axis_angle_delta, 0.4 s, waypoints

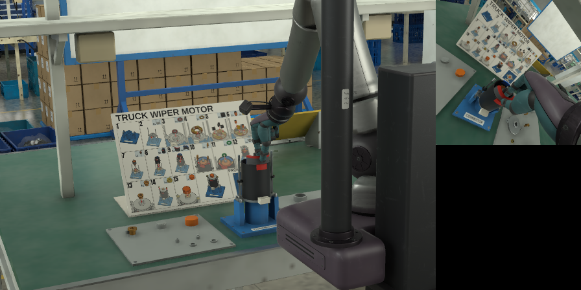R 531 14 192, 15 -3 -99, 99 1 15, 0, tips 17 37 124, 18 54 126, 6 45 62, -10 43 56, -22 42 51. Base. Camera -1074 771 662, 90 -36 -24, -38 -93 -3

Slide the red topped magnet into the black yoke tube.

position: -0.2 0.1 0.0; rotation: -0.45 0.87 0.21 2.4; thumb: 0.2 1.7 -0.7; index: 0.1 -1.8 -0.7; middle: 0.0 0.0 0.0; ring: 0.1 -0.1 0.1; little: 0.1 -0.1 0.1
base: 0.0 0.0 0.0
